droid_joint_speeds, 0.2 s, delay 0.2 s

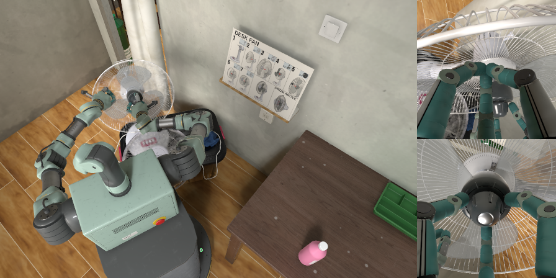R joints 52 38 -79 101 6 -80 -55, 664 -211 778, 95 -10 -28, -26 23 -94, 54, tips 0 -35 147, 31 18 146, -30 18 146. L joints 65 6 -70 69 40 -48 -130, 728 -101 829, 74 -47 -48, 41 -26 88, 0, tips 0 7 146, 7 -4 146, -6 -4 147. Torso joints 257. Base. Camera -398 -68 1949, 47 -26 -84, -48 -88 0

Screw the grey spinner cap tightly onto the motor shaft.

[0.55, -0.01, -0.79, 0.00, 0.18, -0.07, -1.41, 0.62, 0.000, 0.000, 0.000, 0.000, 0.000, 0.000, 0.000, 0.000, 0.000, 0.00, 0.00, 0.00, 0.00, 0.00, 0.00, 0.00, 1.00, 0.000, 0.000, 0.000, 0.000, 0.000, 0.000, 0.000, 0.000, 0.000, -0.001, 0.000, 0.000, 0.00]
